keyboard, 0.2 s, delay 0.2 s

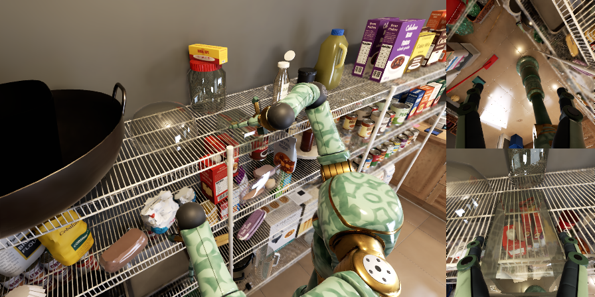R 59 344 629, -45 51 74, 86 2 51, 83, tips 0 -49 96, 0 50 96. L -81 577 318, 0 100 0, 24 0 97, 83, tips 0 50 96, 0 -49 97. Camera 2122, -1 57 82, 100 2 0

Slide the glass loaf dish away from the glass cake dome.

R> thumb 0 -13 -4 index 0 17 -4
